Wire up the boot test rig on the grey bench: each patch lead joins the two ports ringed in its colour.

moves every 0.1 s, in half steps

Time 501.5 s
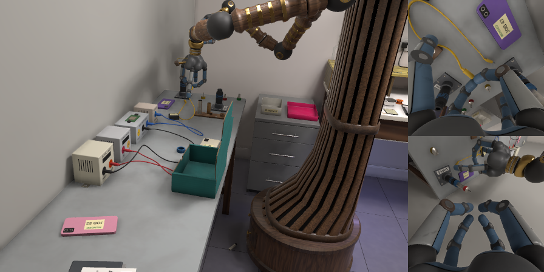C525 R501587770445558440432427491020t500480677i518500676m500520676r480500676e625601787 L491639709497600508401497511000t500506662i616500677m500491662r384500677e519546605

R500496478494498500500t500496502i506500503m500505503r496500503 L480420448520468476500t500492493m500513489e502496417
R499494457487496501500 L479426448524462470500t500491492m500515487e510512416
R497492430480492500500 L474428448527456467500t500490491m500517485e517522417
R495488409474490500500 L474428448529454466500t500489490m501518484e523524419
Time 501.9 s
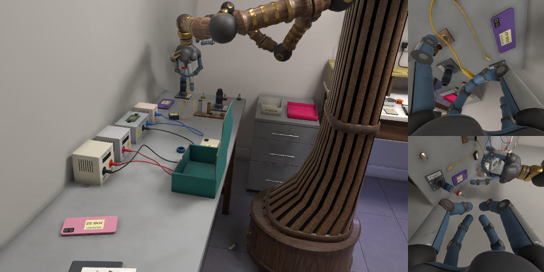C525 R500586761447552433433426496028t500476679i524500679m500524679r476500679e624603784 L487622699512596527403517483000t500506662i616500677m500491662r384500677e520547585

R493488401470490502500 L477430449529454466500e528528421
R495488400470490502500 L477432451529454466500e534534425
R495488400470490502500 L481432449531454465500t500491492i501500499m500515487r499500500e539540427
R496490402470490502500 L484434446532454467500t500494495i503500498m500512491r496500499e546544429
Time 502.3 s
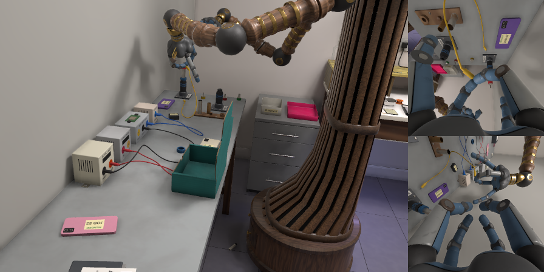C525 R498583739452536420433426507029t500476679i524500679m500524679r476500679e622609774 L482607689520582553421546458000t500506662i616500677m500491662r384500677e528553566

R495490400470490502500 L488438444534456466500t500496497i507500496m500508494r493500497e554552432
R495488400471490503500 L490440446536458468500t500498498i511500495m500505496r490500495e563558437
R495490400471490503500 L496442443536458468500i512500494r489500494e571564440
R495490400470490502500 L500444444538458467500t500497497i509500495m500506495r491500495e578570448
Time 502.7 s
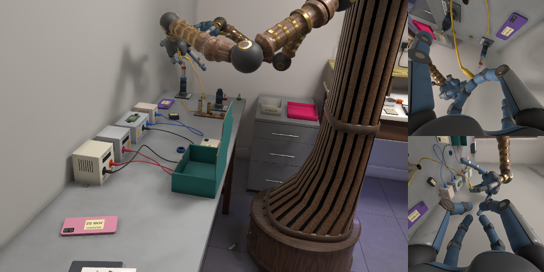C525 R497581716458516411433428518029t500476679i524500679m500524679r476500679e620613763 L479593678516561578452573452000t500507663i627500672m500491662r374500672e542565550

R496490402470490502500 L502446443539460469500t500496497m500507494e586574456
R494490403470490502500 L502446443540460471500m500508494e589574465
R494490403470490502500 L505448444540460471500t500495496m500509493e594576476
R495490405472490501500 L505448448540462471500t500494496i499500500r501500500e592572486
